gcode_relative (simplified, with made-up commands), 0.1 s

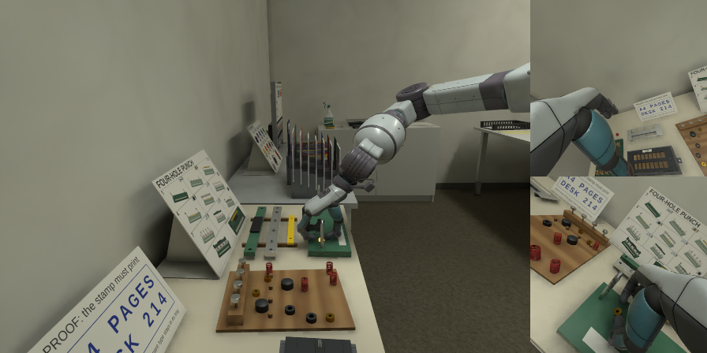R 647 -367 23, 1 0 -100, 100 -2 1, 14, tips 24 34 134, 26 83 135, 9 55 93. L 725 149 589, 0 0 -100, -99 -12 0, 119, tips 22 14 152, 30 -130 154, 6 -130 154. Camera 868 541 479, -7 -96 -26, -100 8 -4

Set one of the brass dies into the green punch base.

T1 G91 G1 X0.1 Y0.1 Z-1.0 A0.0 B0.0 C0.0 S14.5
